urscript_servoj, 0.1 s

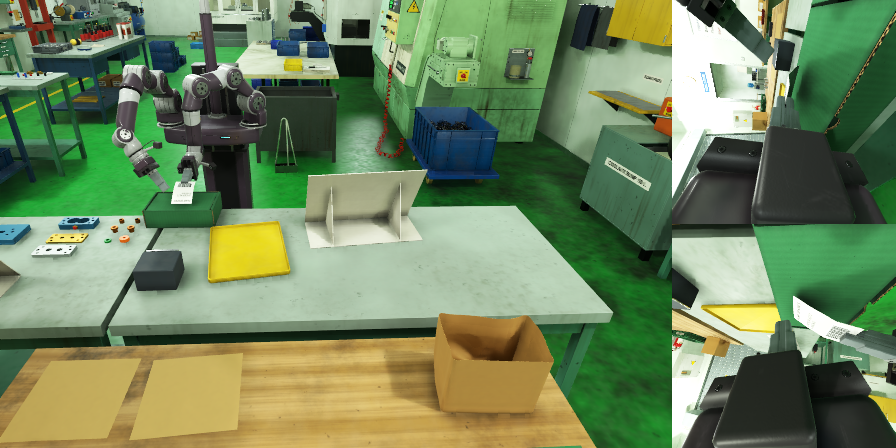R joints 3 48 13 75 53 47 41, 594 -85 1004, 20 58 -79, -96 -5 -27, 0. L joints -47 41 43 94 48 -76 -92, 492 -38 980, 98 1 -21, -21 0 -98, 0. Torso joints 772. Base. Camera 2112 466 1695, -87 5 -49, 5 100 2
servoj([0.0487, 0.8321, 0.2209, 1.3060, 0.9298, 0.8196, 0.7158]) # right
rq_move(255) # right
servoj([-0.8249, 0.7093, 0.7570, 1.6328, 0.8428, -1.3328, -1.6084]) # left
rq_move(254) # left
set_torso([0.772])
set_base([0.000, 0.000, 0.0000])

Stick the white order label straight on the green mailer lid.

servoj([0.0456, 0.8414, 0.2123, 1.2957, 0.9291, 0.8097, 0.7679]) # right
rq_move(254) # right
servoj([-0.8250, 0.7091, 0.7577, 1.6334, 0.8430, -1.3343, -1.6075]) # left
rq_move(255) # left
set_base([0.000, 0.000, -0.0001])
